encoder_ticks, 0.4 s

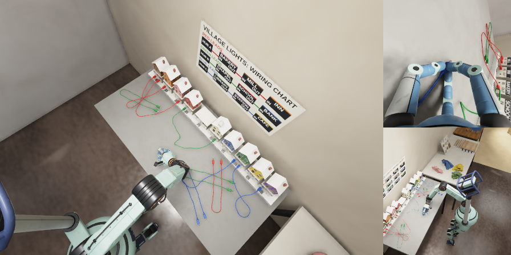R joints -3 52 97 -106 -56 88, 482 228 15, -3 80 -60, 85 34 41, 7, tips 0 -12 144, 6 4 142, -11 10 145. Torso joints 285. Base. Camera 388 -84 1247, 27 23 -93, 74 -67 5
2014,2644,3153,842,1410,3049,7,0,-12,144,6,4,142,-11,10,145,285,0,0,2048

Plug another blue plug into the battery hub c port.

2013,2617,3166,835,1409,3062,0,0,-10,143,6,3,143,-6,3,142,285,0,0,2048
